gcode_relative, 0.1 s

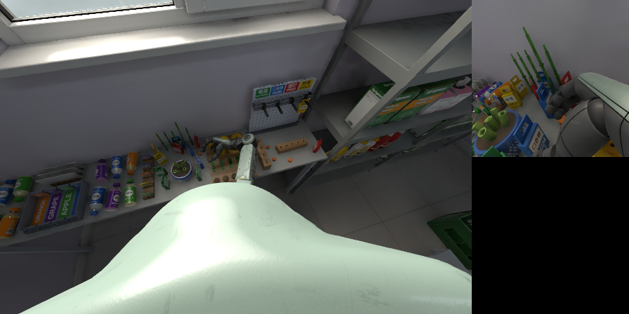R 578 89 903, -38 76 -53, 90 44 0, 64, tips 19 15 149, 30 97 150, 9 98 150, -14 48 79. Base. Camera 96 -10 1679, 50 -7 -87, -14 -99 0

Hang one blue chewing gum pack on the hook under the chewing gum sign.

G91 G1 X-4.3 Y7.7 Z-6.4 A0.0 B0.5 C0.3 S64.8
